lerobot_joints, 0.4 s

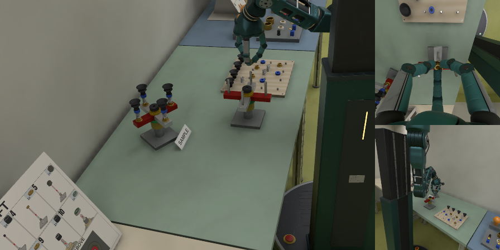R joints -106 2 123 -33 -99 -135, 51 324 199, 0 0 -100, -67 -74 0, 11, tips 0 -13 152, 12 7 152, -13 7 152. Torso joints 813. Base. Camera -1213 316 877, 79 15 -59, 10 -99 -12
{"j1.pos": -105.6, "j2.pos": 2.1, "j3.pos": 123.1, "j4.pos": -33.4, "j5.pos": -99.2, "j6.pos": -135.3, "grip.pos": 8, "thumb_x.pos": 0.0, "thumb_y.pos": -13.0, "thumb_z.pos": 152.1, "index_x.pos": 12.5, "index_y.pos": 7.2, "index_z.pos": 151.6, "middle_x.pos": -12.8, "middle_y.pos": 7.4, "middle_z.pos": 151.9, "t1.pos": 813.2, "forward.pos": 0.0, "left.pos": 0.0, "turn_left.pos": 0.0}

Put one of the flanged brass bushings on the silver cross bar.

{"j1.pos": -105.6, "j2.pos": 0.2, "j3.pos": 119.7, "j4.pos": -33.0, "j5.pos": -94.7, "j6.pos": -132.2, "grip.pos": 0, "thumb_x.pos": 0.0, "thumb_y.pos": -7.9, "thumb_z.pos": 150.5, "index_x.pos": 6.5, "index_y.pos": 4.2, "index_z.pos": 149.6, "middle_x.pos": -6.5, "middle_y.pos": 3.8, "middle_z.pos": 149.0, "t1.pos": 813.1, "forward.pos": 0.0, "left.pos": 0.0, "turn_left.pos": 0.0}
